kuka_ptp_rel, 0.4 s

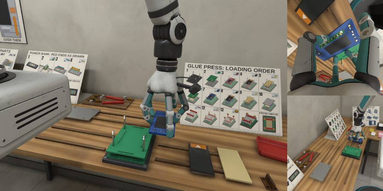R joints 40 23 127 0 30 -130, 376 -265 134, 0 0 -100, 0 100 0, 64, tips 0 -40 146, 89 -29 145, 22 33 146, -22 33 146, -100 -33 140. Torso joints 737. Base. Camera -93 -298 361, 93 19 -32, 22 -98 4

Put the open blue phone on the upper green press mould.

PTP_REL {A1 -9.57, A2 -5.05, A3 7.76, A4 -0.03, A5 -2.72, A6 9.59}
GRIP(48.7)
